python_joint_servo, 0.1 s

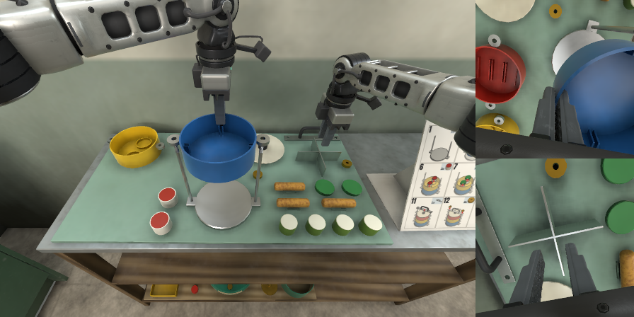R joints 83 26 -94 46 -89 81 -70, 598 -260 111, 0 0 -100, -100 0 0, 26. L joints 98 13 -91 72 -83 93 -32, 508 37 249, 0 1 -100, -100 0 0, 3. Torso joints 464. Base. Head 0 46. Camera 121 0 518, 69 0 -72, 0 -100 0
right.servo_j([1.457, 0.461, -1.644, 0.802, -1.561, 1.411, -1.225])
right.gripper.move(0.026)
left.servo_j([1.713, 0.233, -1.591, 1.254, -1.446, 1.631, -0.552])
left.gripper.move(0.003)
torso.move(0.464)
base.move(0.000, 0.000, 0.000)
head.move(-0.001, 0.803)

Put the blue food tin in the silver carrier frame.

right.servo_j([1.456, 0.460, -1.644, 0.801, -1.561, 1.411, -1.225])
left.servo_j([1.691, 0.236, -1.601, 1.264, -1.458, 1.611, -0.548])
left.gripper.move(0.000)
